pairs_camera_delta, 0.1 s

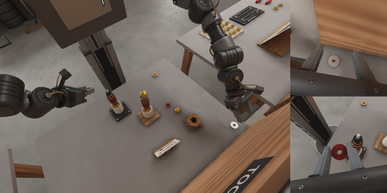R -247 -29 594, 28 -23 93, 95 19 -24, 31. L 456 87 633, 49 83 27, -80 55 -22, 59. Base. Camera 756, -11 -51 -85

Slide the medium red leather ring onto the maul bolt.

R: position x=+38 y=-13 z=-39 rotation rx=-0.6 ry=-2.8 rz=-4.7 grip=-31 | L: position x=+1 y=+0 z=+0 | base forward=+0 left=+0 turn_left=+0.0
